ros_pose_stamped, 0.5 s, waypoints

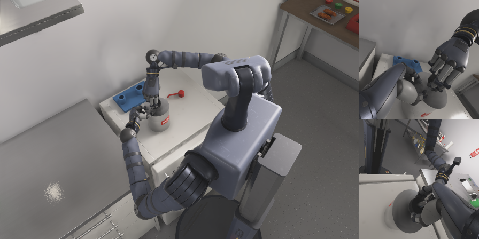R 520 -140 176, 0 2 -100, -49 87 1, 40, tips 16 19 124, 24 74 126, 6 74 125, -10 40 66, -21 39 59. L 529 -91 150, -19 -88 -44, -98 22 -2, 12, tips 20 -26 124, 18 -61 123, 6 -44 72, -10 -41 64, -21 -39 58. Base. Camera -149 509 1220, 39 -48 -79, -80 -60 -3
right_pose: {position: {x: 0.5197, y: -0.1398, z: 0.1764}, orientation: {x: -0.252, y: 0.968, z: 0.008, w: 0.003}}
right_gripper: {position: 0.0399}
right_thumb: {thumb_x: 0.0158, thumb_y: 0.0191, thumb_z: 0.1243}
right_index: {index_x: 0.0236, index_y: 0.0736, index_z: 0.1255}
right_middle: {middle_x: 0.0064, middle_y: 0.0743, middle_z: 0.1247}
right_ring: {ring_x: -0.0097, ring_y: 0.0400, ring_z: 0.0656}
right_little: {little_x: -0.0214, little_y: 0.0388, little_z: 0.0590}
left_pose: {position: {x: 0.5295, y: -0.0910, z: 0.1497}, orientation: {x: 0.528, y: -0.664, z: 0.337, w: 0.408}}
left_gripper: {position: 0.0118}
left_thumb: {thumb_x: 0.0198, thumb_y: -0.0255, thumb_z: 0.1240}
left_index: {index_x: 0.0179, index_y: -0.0611, index_z: 0.1233}
left_middle: {middle_x: 0.0063, middle_y: -0.0437, middle_z: 0.0722}
left_ring: {ring_x: -0.0096, ring_y: -0.0406, ring_z: 0.0641}
left_little: {little_x: -0.0213, little_y: -0.0394, little_z: 0.0579}
base: {forward: 0.0000, left: 0.0000, turn_left: 0.000}

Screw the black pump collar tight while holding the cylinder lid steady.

right_pose: {position: {x: 0.5225, y: -0.1421, z: 0.1750}, orientation: {x: -0.124, y: 0.992, z: 0.009, w: 0.000}}
right_gripper: {position: 0.0228}
right_thumb: {thumb_x: 0.0163, thumb_y: 0.0406, thumb_z: 0.1192}
right_index: {index_x: 0.0231, index_y: 0.0628, index_z: 0.1231}
right_middle: {middle_x: 0.0059, middle_y: 0.0649, middle_z: 0.1225}
right_ring: {ring_x: -0.0096, ring_y: 0.0400, ring_z: 0.0595}
right_little: {little_x: -0.0200, little_y: 0.0393, little_z: 0.0548}
left_pose: {position: {x: 0.5301, y: -0.0909, z: 0.1375}, orientation: {x: 0.533, y: -0.666, z: 0.327, w: 0.407}}
left_gripper: {position: 0.0199}
left_thumb: {thumb_x: 0.0147, thumb_y: -0.0232, thumb_z: 0.1241}
left_index: {index_x: 0.0148, index_y: -0.0705, index_z: 0.1251}
left_middle: {middle_x: 0.0063, middle_y: -0.0438, middle_z: 0.0717}
left_ring: {ring_x: -0.0096, ring_y: -0.0407, ring_z: 0.0634}
left_little: {little_x: -0.0205, little_y: -0.0392, little_z: 0.0572}
